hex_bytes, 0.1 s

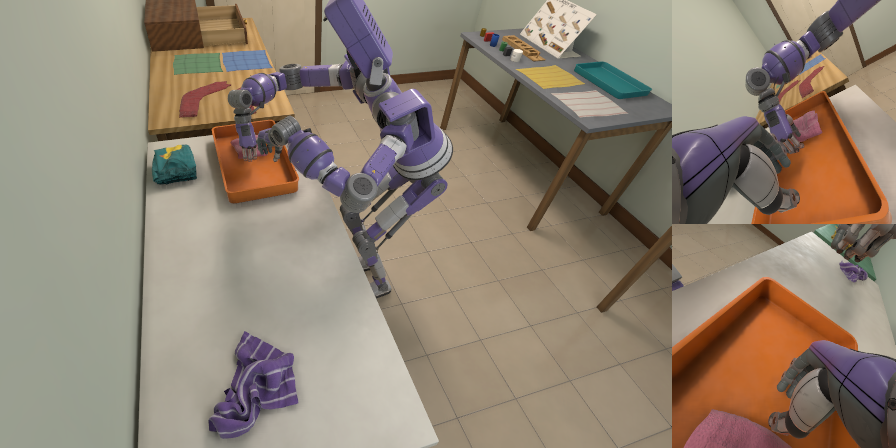R -294 976 1349, -7 97 24, 27 25 -93, 28, tips 15 25 124, 21 68 125, 4 68 125, -12 69 121. L -182 843 1168, -10 99 14, 57 17 -80, 30, tips 15 -24 125, 21 -69 125, 4 -70 126, -12 -70 121. Base. Camera 1034, 4 71 70, 100 -5 0

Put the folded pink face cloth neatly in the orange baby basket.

8097DE7BD78580F840B5D800800800800800800800800800800800800800800800800800800B09800800800800800800800800800800800800800800800
